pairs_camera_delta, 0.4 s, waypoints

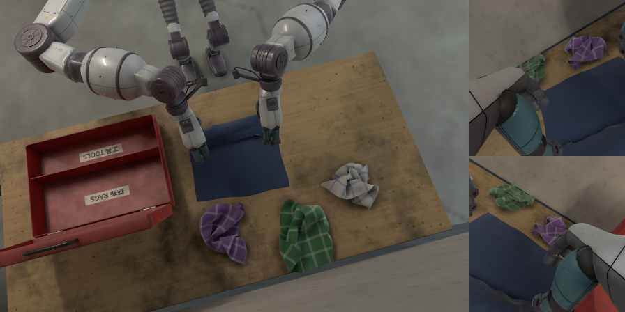R -110 -41 1160, 11 27 96, 26 92 -29, 62, tips 21 17 153, 29 99 155, 5 99 154. L 100 -95 1170, -4 31 95, -25 -92 29, 73, tips 21 -11 153, 30 -104 155, 6 -105 154. Base. Camera 2020, -4 -29 -96

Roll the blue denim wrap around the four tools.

R: position x=-3 y=+5 z=-6 rotation rx=-0.3 ry=-0.4 rz=+0.1 grip=+1 thumb thumb_x=+0 thumb_y=+0 thumb_z=+0 index index_x=+0 index_y=+0 index_z=+0 middle middle_x=+0 middle_y=+0 middle_z=+0 | L: position x=+2 y=+3 z=-5 rotation rx=-0.4 ry=+0.3 rz=-0.1 grip=-1 thumb thumb_x=+0 thumb_y=+1 thumb_z=+0 index index_x=+0 index_y=+0 index_z=+0 | base forward=+0 left=+0 turn_left=+0.0
